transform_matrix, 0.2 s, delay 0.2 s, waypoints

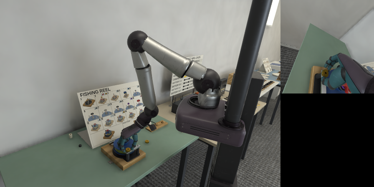R 379 117 108, 3 3 -100, 73 68 4, 30, tips 15 24 124, 23 69 125, 6 69 125, -10 40 66, -22 39 60. Base. Camera 17 857 732, 36 -86 -35, -91 -41 6
matrix: -0.685 0.728 0.035 0.379 0.728 0.685 0.026 0.117 -0.005 0.043 -0.999 0.108; gripper: 0.030; thumb: 0.015 0.024 0.124; index: 0.023 0.069 0.125; middle: 0.006 0.069 0.125; ring: -0.010 0.040 0.066; little: -0.022 0.039 0.060
base: 0.000 0.000 0.000

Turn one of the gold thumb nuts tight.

matrix: -0.995 -0.096 -0.003 0.379 -0.096 0.994 0.048 0.115 -0.002 0.048 -0.999 0.108; thumb: 0.015 0.023 0.125; ring: -0.010 0.040 0.065; little: -0.021 0.039 0.060
